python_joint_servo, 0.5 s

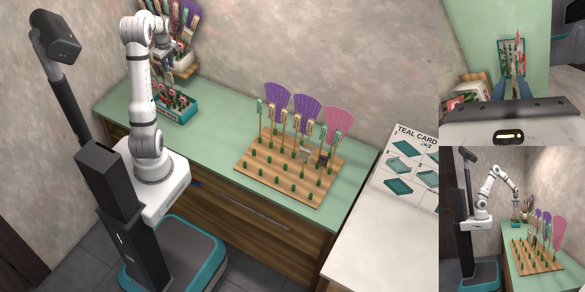R joints -29 23 106 0 51 123, 502 242 295, 1 0 -100, -100 7 -1, 27. Torso joints 594. Base. Camera -595 -819 1566, 50 37 -78, 54 -84 -5
arm.servo_j([-0.503, 0.397, 1.846, -0.008, 0.892, 2.153])
arm.gripper.move(0.027)
torso.move(0.594)
base.move(0.000, 0.000, 0.000)

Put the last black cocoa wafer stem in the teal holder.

arm.servo_j([-0.357, 0.276, 1.960, -0.007, 0.897, 2.007])
arm.gripper.move(0.037)
base.move(0.000, 0.000, 0.001)
